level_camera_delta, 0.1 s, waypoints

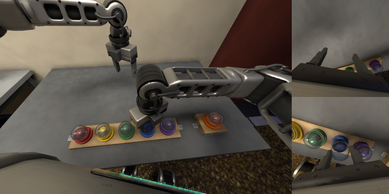R 9 351 156, 0 100 0, 82 0 57, 54. L -92 274 376, 0 100 0, 89 -1 -46, 80. Base. Head 10 51. Camera 431, 0 77 63, 100 0 0

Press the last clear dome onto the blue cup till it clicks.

R499515502500500500495 L500499499 B500500500 E499500
